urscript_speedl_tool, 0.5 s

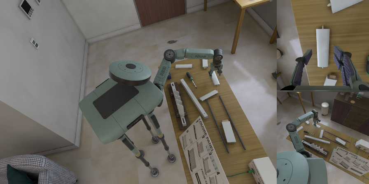R 343 1313 1012, 0 100 0, -100 0 -5, 66. Base. Camera 2170, -21 79 58, 97 26 0

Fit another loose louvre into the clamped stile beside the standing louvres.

speedl(in_tool([0.000, 0.001, 0.066, 0.00, 0.00, 0.00]), a=5)
rq_move(115)
set_base([0.000, 0.000, 0.000])
